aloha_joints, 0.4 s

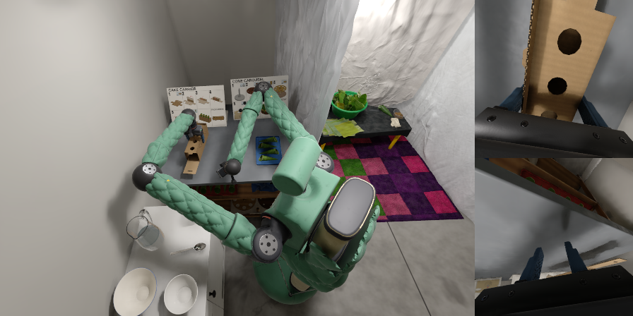R joints 109 27 -108 139 -119 93 -55, 563 -20 863, 61 -12 -78, 18 98 0, 42. L joints 115 16 -113 87 115 -76 4, 816 -66 942, 0 0 -100, 86 50 0, 85. Torso joints 490. Base. Camera -64 474 1952, 44 -45 -78, -78 -62 -8
[2.015, 0.279, -1.971, 1.524, 2.010, -1.335, 0.065, 0.77, 1.900, 0.467, -1.892, 2.431, -2.080, 1.615, -0.965, 0.38, 0.490, 0.000, 0.000, 0.000]

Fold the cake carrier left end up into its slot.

[2.078, 0.249, -2.063, 1.522, 2.088, -1.275, 0.732, 0.69, 1.900, 0.468, -1.891, 2.431, -2.079, 1.615, -0.966, 0.38, 0.489, 0.000, 0.000, 0.000]
